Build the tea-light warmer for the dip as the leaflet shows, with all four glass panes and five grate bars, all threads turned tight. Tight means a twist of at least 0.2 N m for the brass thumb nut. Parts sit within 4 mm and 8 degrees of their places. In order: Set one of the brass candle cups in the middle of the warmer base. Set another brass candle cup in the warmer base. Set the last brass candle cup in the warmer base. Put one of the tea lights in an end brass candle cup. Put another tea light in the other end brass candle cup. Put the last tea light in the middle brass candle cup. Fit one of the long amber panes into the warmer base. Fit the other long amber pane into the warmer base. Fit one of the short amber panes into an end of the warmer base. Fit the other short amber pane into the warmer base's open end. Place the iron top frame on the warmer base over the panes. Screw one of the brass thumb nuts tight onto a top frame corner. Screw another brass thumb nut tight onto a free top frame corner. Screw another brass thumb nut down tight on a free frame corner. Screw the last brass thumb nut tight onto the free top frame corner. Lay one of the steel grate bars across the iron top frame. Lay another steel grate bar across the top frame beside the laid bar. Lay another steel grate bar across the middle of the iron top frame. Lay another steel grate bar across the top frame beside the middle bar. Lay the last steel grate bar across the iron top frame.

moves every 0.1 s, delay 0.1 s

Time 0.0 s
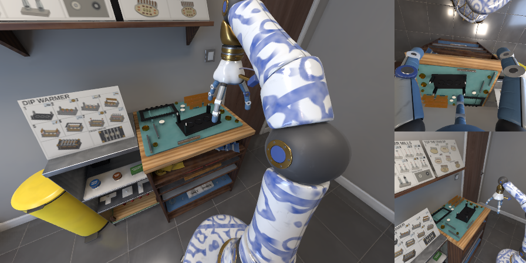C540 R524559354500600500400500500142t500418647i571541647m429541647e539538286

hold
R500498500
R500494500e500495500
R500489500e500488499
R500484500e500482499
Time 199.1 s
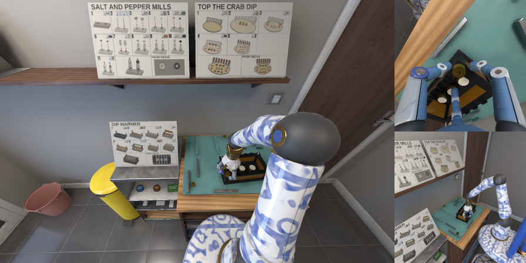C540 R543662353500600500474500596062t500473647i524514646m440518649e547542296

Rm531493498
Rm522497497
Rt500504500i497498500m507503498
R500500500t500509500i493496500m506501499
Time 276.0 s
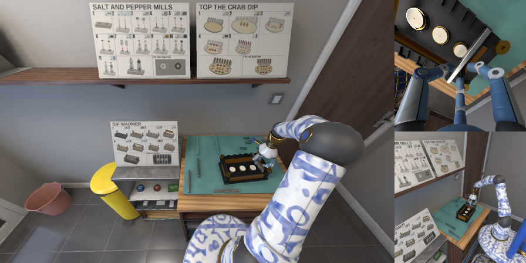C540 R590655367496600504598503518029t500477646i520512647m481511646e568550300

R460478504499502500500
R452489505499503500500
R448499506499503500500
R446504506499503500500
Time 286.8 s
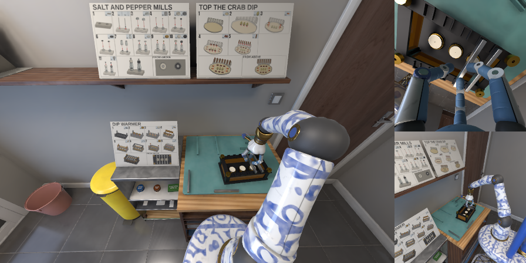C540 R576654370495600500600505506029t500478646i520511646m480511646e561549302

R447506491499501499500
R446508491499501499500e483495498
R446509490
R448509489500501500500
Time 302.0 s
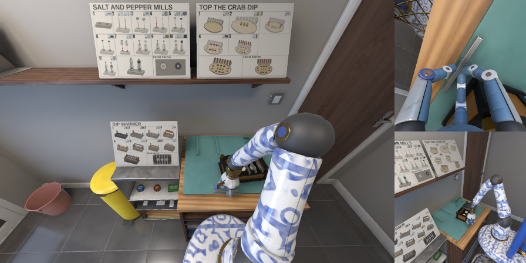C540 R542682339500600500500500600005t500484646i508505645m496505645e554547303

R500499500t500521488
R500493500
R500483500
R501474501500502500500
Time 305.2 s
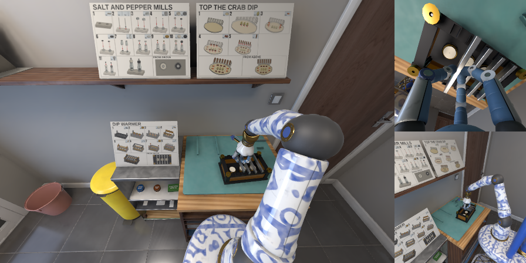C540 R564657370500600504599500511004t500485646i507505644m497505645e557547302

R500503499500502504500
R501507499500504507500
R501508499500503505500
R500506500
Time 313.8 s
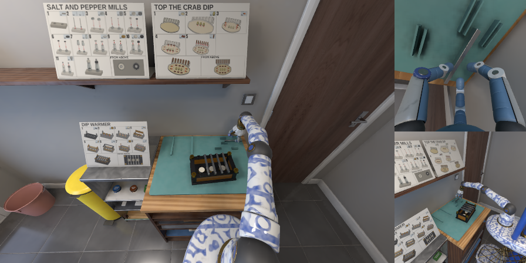C540 R576677439499596528499472596030t500476647i520512647m480511647e564606341

R501500500
hold
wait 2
R500504499500500501500
R501509499
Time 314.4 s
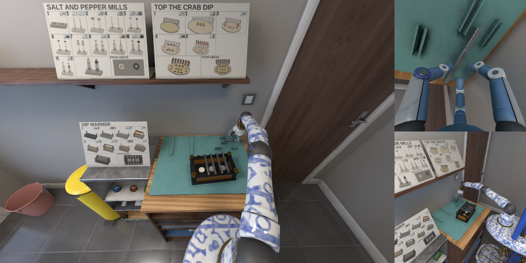C540 R576677439499596528500472596030t500476647i520512647m480511647e564607341

R501511499
R500511500
hold
R500502500
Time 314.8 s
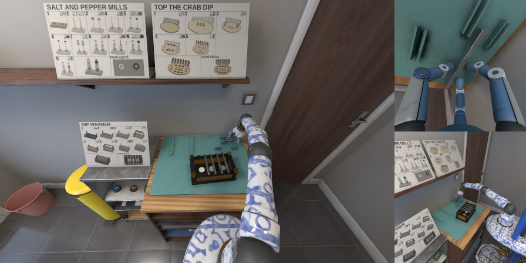C540 R577681438498596528500472596030t500476647i520512647m480511647e565608341

hold
hold
Rt500503500i497498500m503499500
R500500500499499501500t500505500i495497500m505497500
Rt500505500
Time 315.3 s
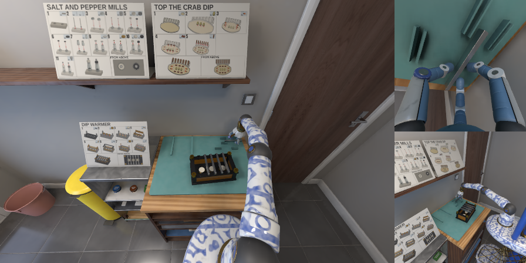C540 R577682439498596528500472596028t500478647i519511647m481511647e565609341

R499500500500500500500t500505500i495497500m505497500
Rt500505500i495497500m505497500
Rt500505500i495497500m505497500
Rt500500499i495497500m505497500
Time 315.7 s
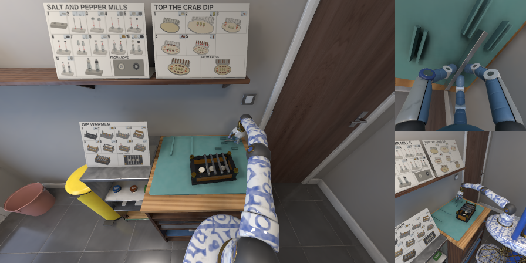C540 R576682439498596528499472596015t500484647i513508647m487508647e564609342

Rt500500499i494496499m506496499
Ri494496499m506496499
Ri494496499m506496499
Rt500501500i494496499m506496499
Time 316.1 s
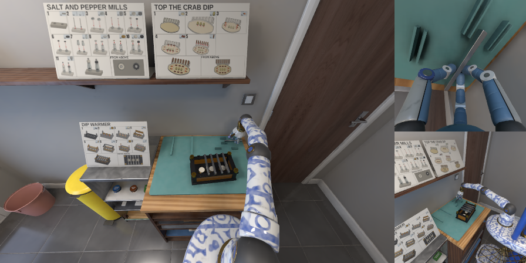C540 R576682438498596528499472596010t500482647i509506647m491506648e564609342

Rt500506497i493495495m507495495
Rt500516492i482488486m518488486
Rt500525485i472483474m528483474
Rt500526484i471483473m529483473
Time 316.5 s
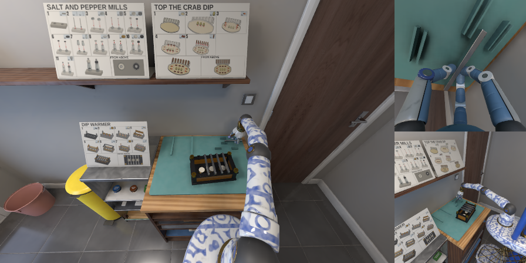C540 R576682438498596528499472596004t500483646i505504646m494504646e564609342

hold
R500497500
R500489499t500525485
R499479498500501500500
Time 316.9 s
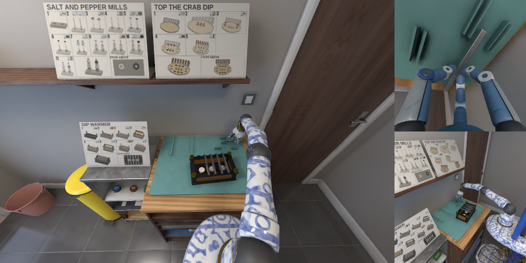C540 R576681438498596528499472596003t500484646i505504645m495504645e564609342

R496470495500503501500
R491464491499505502500
R486464485498508503500
R481465479497511503500
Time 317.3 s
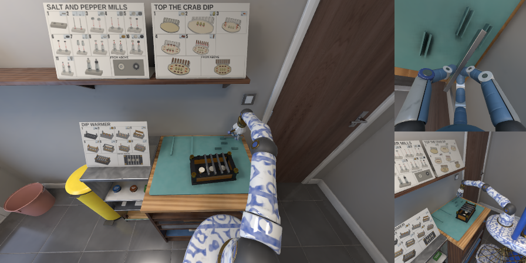C540 R574669436498596528505473596003t500484646i505504645m495504645e565599339

R476470473497514504500e501454481
R472476470496516505500e498458480
R470481468496518505500e494461480
R469485467496519505500
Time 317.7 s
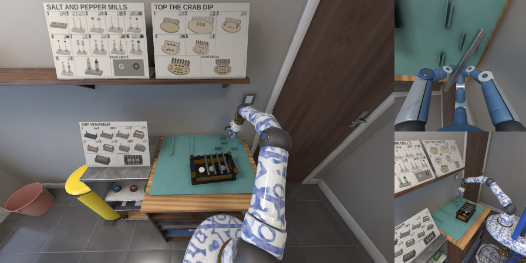C540 R563657425498597524527477594003t500484646i505504645m495504645e565580332

R468489467496518505500
R469490467495518505500
R470490467495519504500
R469490468496519504500
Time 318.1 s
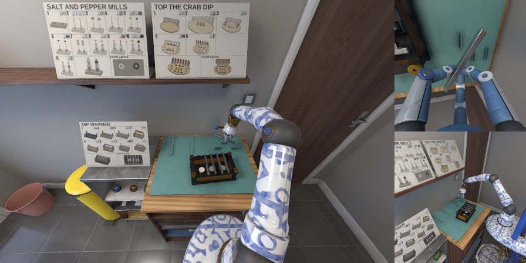C540 R550653411498598520553484583003t500484646i505504645m495504645e560565323

R468490468496518504500
R469490467496518503500
R469490467496519503500
R469490468496519503500
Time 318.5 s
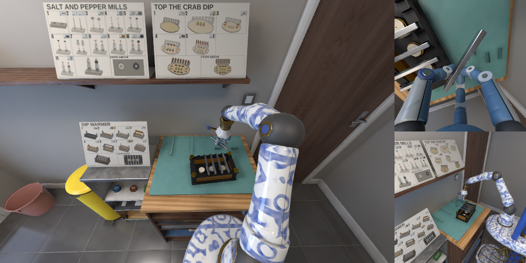C540 R537649397499599516574490567003t500484646i505504645m495504645e552555315

R469490468495518503500
R469490467495518503500
R469492467496519503500
R469494468496519502500e488489483
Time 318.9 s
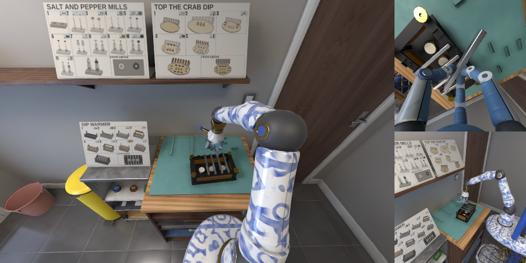C540 R522645381498599510591497541003t500484646i505504645m495504645e543546305

R469499468496518502500
R471504470496517502500
R475513474497515501500
R481520480498512501500
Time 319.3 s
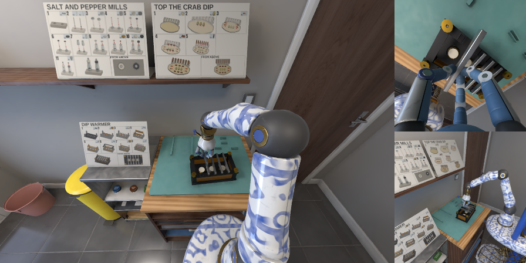C540 R511646370498600507598500519003t500484646i505504645m495504645e539544301

R489522488498507501500
R496520495
R499512498
hold
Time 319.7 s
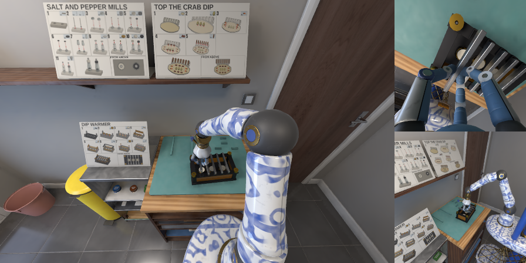C540 R507656366498600505599501511003t500484646i505504645m495504645e536545303

hold
R500499500
hold
hold
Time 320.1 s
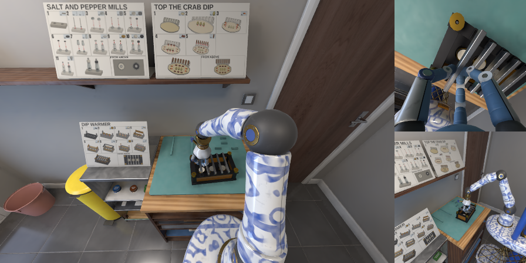C540 R507656366498600505599501511003t500484646i505504645m495504645e536545303

R500499500500501500500
hold
hold
R501503500502499500500
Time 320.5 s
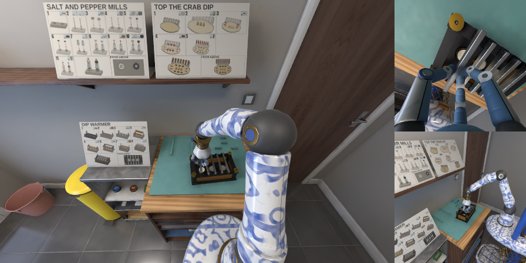C540 R507656366498600505600501510003t500484646i505504645m495504645e536545303

R501507500504499500500
R501508499505499500500
R501507499504499500500
R501506499503500500500
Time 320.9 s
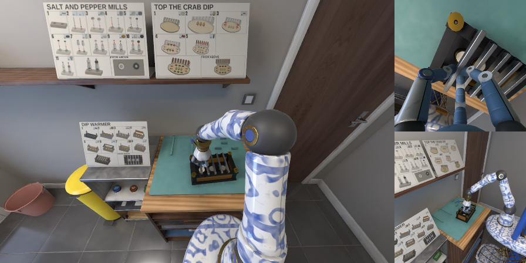C540 R507659366498600510599500511003t500484646i505504645m495504645e536545303

R500505500502500500500
R500504499
R500504499501500501500
R501502498
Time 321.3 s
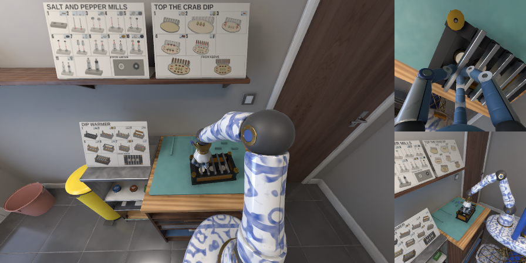C540 R508661366498599512599500511003t500484646i505504645m495504645e535545303

R501501496500500500500
R500501498498500499500
R500502500496500499500
R500502501496500500500
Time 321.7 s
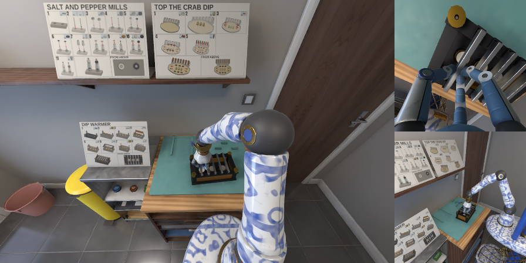C540 R508662365499599510599500511003t500484646i505504645m495504645e535545304

R500501501497500500500
R500501501m528483475
hold
Ri472483475
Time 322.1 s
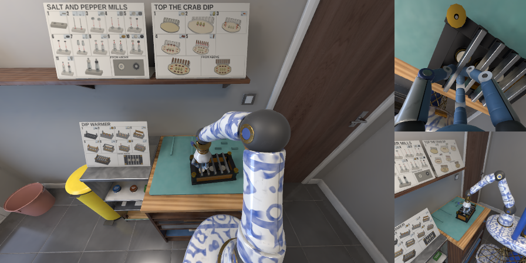C540 R508662365499600507599500511003t500484646i505504645m495504645e535547306

hold
Rt500520489i478487482m522487482
Rt500507497i492495495m508495495
Rt500499500i501500500m499500500
Rt500499500i501500500m499500500
Rt500498500i501500500m499500500
R500501500i501501499m499500499
Rt500495500i506503500m494503500
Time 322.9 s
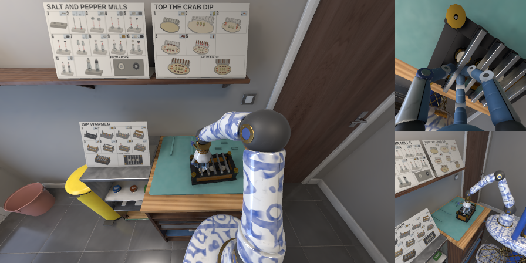C540 R508663365499600507599500511009t500481646i507505646m493505646e535547306

Rt500493500i511506500m488506500
Rt500495500i510505501m488506500
Rt500499500m493503501
R500498500t500502500m498501501
